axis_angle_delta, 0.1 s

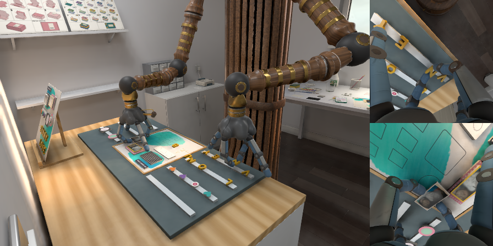R 626 -123 17, 0 0 -100, 99 -12 0, 43, tips 0 -32 163, 145 0 159, 0 31 162, -146 0 158. L 464 376 55, 0 0 -100, -100 0 0, 19, tips 0 20 179, 133 0 167, 0 -19 179, -135 0 167. Base. Camera 1046 874 505, -55 -75 -36, -79 60 -6

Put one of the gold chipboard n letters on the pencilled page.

right position: 0.0 0.0 -0.1; gripper: 2.8; thumb: 0.0 0.2 -0.2; index: -0.9 0.0 0.7; middle: 0.0 -0.4 -0.3; ring: 0.8 0.0 0.7
left position: 0.0 0.0 0.0; gripper: 0.5; thumb: 0.0 -0.4 -0.1; index: 0.1 0.0 0.0; middle: 0.0 0.5 -0.1; ring: 0.0 0.0 0.0
base: 0.0 0.0 0.0
